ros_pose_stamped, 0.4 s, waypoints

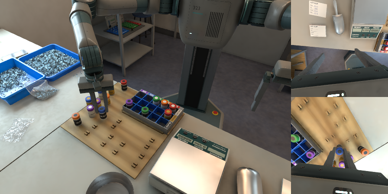R 672 -321 78, 0 0 -100, 52 -86 0, 30. L 609 309 237, 0 0 -100, 0 -100 0, 128. Base. Camera 1166 76 689, -69 -27 -67, -36 93 0
right_pose: {position: {x: 0.6721, y: -0.3210, z: 0.0777}, orientation: {x: 0.963, y: 0.268, z: 0.000, w: 0.001}}
right_gripper: {position: 0.0305}
left_pose: {position: {x: 0.6087, y: 0.3091, z: 0.2368}, orientation: {x: 1.000, y: 0.000, z: -0.002, w: 0.000}}
left_gripper: {position: 0.1280}
base: {forward: 0.0000, left: 0.0000, turn_left: 0.000}

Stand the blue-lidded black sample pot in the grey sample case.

right_pose: {position: {x: 0.6357, y: -0.2692, z: 0.1461}, orientation: {x: 0.963, y: 0.268, z: 0.000, w: 0.001}}
right_gripper: {position: 0.0000}
left_pose: {position: {x: 0.6083, y: 0.3094, z: 0.2372}, orientation: {x: 1.000, y: 0.000, z: -0.001, w: 0.001}}
base: {forward: -0.0001, left: 0.0001, turn_left: 0.000}
